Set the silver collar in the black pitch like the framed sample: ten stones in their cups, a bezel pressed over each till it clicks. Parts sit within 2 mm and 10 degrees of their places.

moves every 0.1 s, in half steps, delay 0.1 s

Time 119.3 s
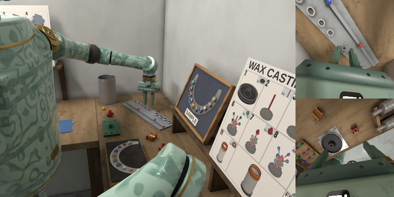C523 R510612309500600499493499400110e449561270 L504635536499600498404500528027e435564523

L502506501
hold
hold
hold
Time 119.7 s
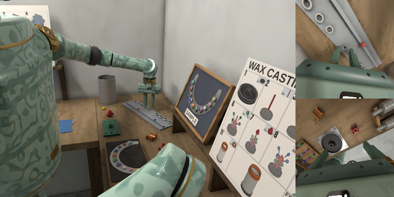C523 R510612309500600499493500400110e449561270 L504638538499600499404500527027e436565522

L498508499
L498516499
L501518498
L501516498
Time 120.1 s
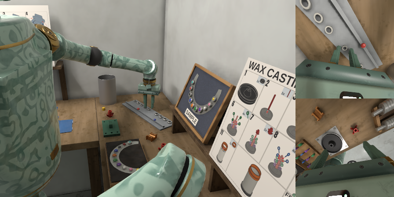C523 R510612309500600499493500400110e449561270 L504640538499600499404500527027e436566522

L498512499
hold
L500500500
L500500500500500500473
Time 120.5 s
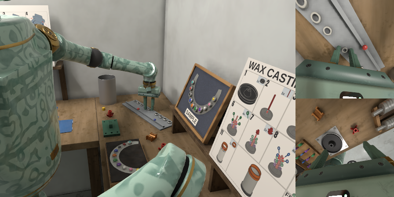C523 R510612309500600499493500400110e449561270 L504642538499600499404500527027e437567521

hold
hold
hold
L500496500
L500492500
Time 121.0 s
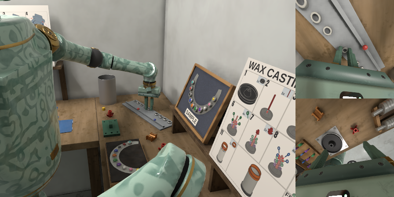C523 R510612309500600499493500400110e449561270 L504643538499600499404500527017e437567521

L500486500
L498472499
L498462499
L500474500
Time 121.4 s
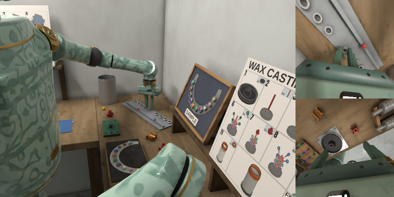C523 R510612309500600499493499400110e449561270 L504639538500600499404500527017e436566522

L500490500
hold
hold
L496482486500502500500
